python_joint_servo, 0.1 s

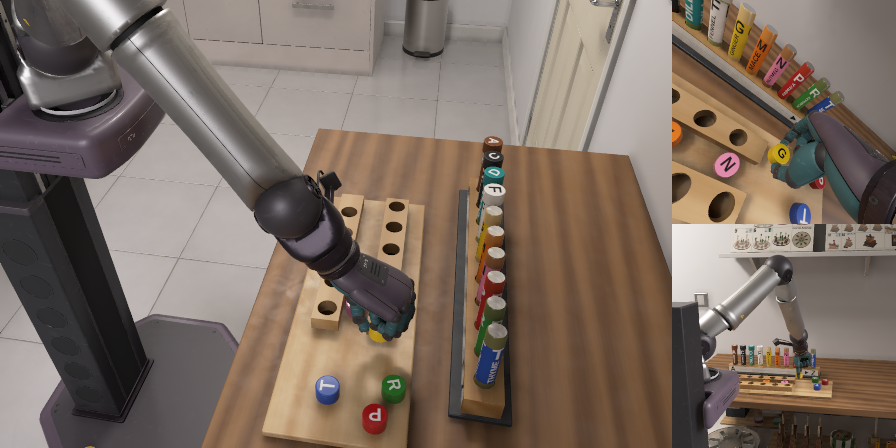R joints 49 54 24 94 34 6 -72, 580 -237 59, 0 0 -100, 100 -1 0, 16, tips 15 24 124, 15 67 126, 7 44 69, -10 41 61, -22 40 55. Torso joints 776. Base. Camera 613 -753 685, -14 74 -65, 98 18 -1
arm.servo_j([0.856, 0.941, 0.418, 1.633, 0.596, 0.099, -1.260])
arm.gripper.move(0.016)
arm.move_thumb(0.015, 0.024, 0.124)
arm.move_index(0.015, 0.067, 0.126)
arm.move_middle(0.007, 0.044, 0.069)
arm.move_ring(-0.010, 0.041, 0.061)
arm.move_little(-0.022, 0.040, 0.055)
torso.move(0.776)
base.move(0.000, 0.000, 0.000)

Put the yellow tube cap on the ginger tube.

arm.servo_j([0.677, 0.828, 0.286, 1.622, 0.632, 0.173, -1.126])
arm.gripper.move(0.001)
arm.move_thumb(0.015, 0.029, 0.123)
arm.move_index(0.016, 0.060, 0.124)
arm.move_middle(0.007, 0.044, 0.068)
arm.move_little(-0.021, 0.040, 0.055)
